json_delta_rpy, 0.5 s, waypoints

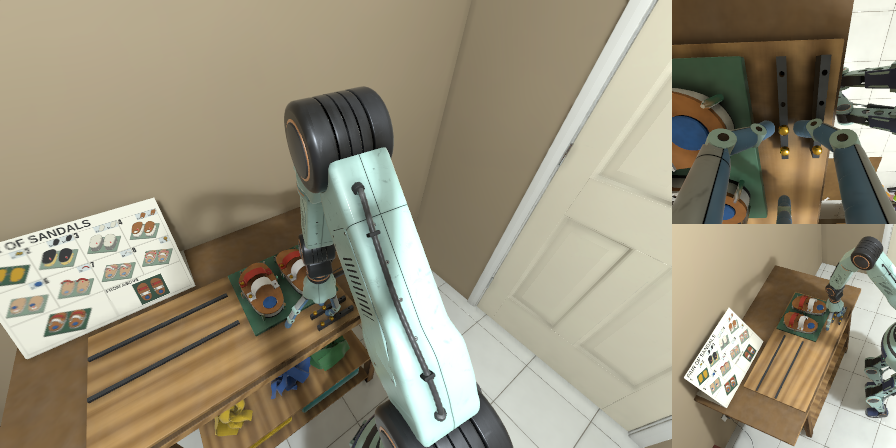R 324 -185 37, -1 0 -100, -63 78 0, 80, tips 0 -21 147, 18 10 147, -88 51 135. Base. Camera 24 142 737, 46 -61 -65, -80 -60 0

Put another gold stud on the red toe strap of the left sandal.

{"arm": {"position": {"x": 0.3, "y": -0.3, "z": 0.5}, "rotation": {"roll": 0.0, "pitch": -0.1, "yaw": -0.4}, "grip": 0.51, "thumb": {"thumb_x": 0.0, "thumb_y": 6.6, "thumb_z": 0.0}, "index": {"index_x": -4.5, "index_y": -2.4, "index_z": 0.0}, "middle": {"middle_x": -0.2, "middle_y": 0.2, "middle_z": -0.2}}, "base": {"forward": -0.2, "left": -0.5, "turn_left": 0.0}}
